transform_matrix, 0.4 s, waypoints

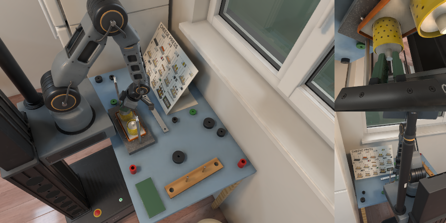R 271 22 120, -42 26 -87, -53 -85 1, 13. Base. Camera 101 -612 965, 32 49 -81, 86 -51 3
matrix: 0.738 -0.528 -0.421 0.271 -0.462 -0.849 0.256 0.022 -0.493 0.005 -0.870 0.120; gripper: 0.013
base: 0.000 0.000 0.000

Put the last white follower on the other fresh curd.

matrix: 0.739 -0.528 -0.419 0.271 -0.463 -0.849 0.253 0.022 -0.489 0.007 -0.872 0.113; gripper: 0.000
